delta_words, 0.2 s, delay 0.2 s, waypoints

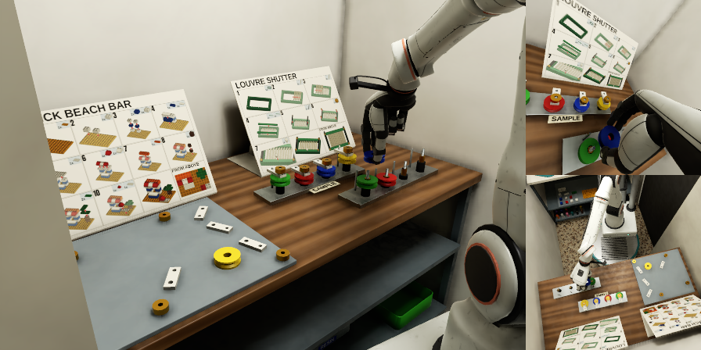R 285 382 989, -1 100 1, 4 -1 100, 46, tips 21 33 176, 34 100 178, 9 100 177, -15 61 79, -31 60 72. Base. Camera 1330, 0 41 91, 100 1 0

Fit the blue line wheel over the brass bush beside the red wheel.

R right 80 away 60 tipaway 1 cw 5 close 14t501511498i499494499m500494498r500500500l501499500 B500500500
